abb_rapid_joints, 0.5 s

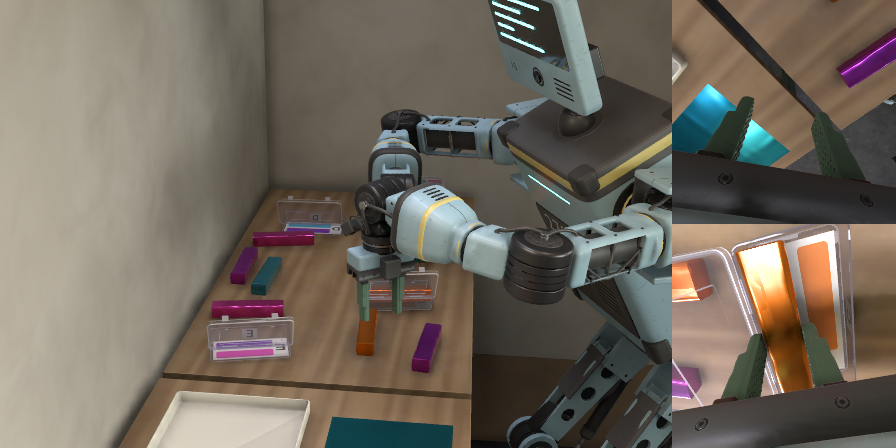R joints 112 54 -94 127 -99 79 87, 408 -196 50, 3 10 -99, -22 -97 -11, 34. L joints 121 26 -85 88 92 -97 -18, 546 115 159, -1 1 -100, -99 -17 1, 55. Torso joints 386. Base. Camera 1060 1621 950, -26 -89 -37, -96 28 0
T_ROB_R: MoveAbsJ [111.6,53.6,-93.9,126.9,-99.0,78.8,86.9], vmax, fine, tool0;
T_ROB_R: g_MoveTo 34.5;
T_ROB_L: MoveAbsJ [120.7,25.8,-84.7,88.1,92.0,-96.9,-17.6], vmax, fine, tool0;
T_ROB_L: g_MoveTo 54.7;
Set_torso [386.4];
Set_base [0.0,0.0,0.0];

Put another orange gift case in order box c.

T_ROB_R: MoveAbsJ [109.2,57.3,-93.0,127.3,-99.1,73.1,83.5], vmax, fine, tool0;
T_ROB_R: g_MoveTo 31.9;
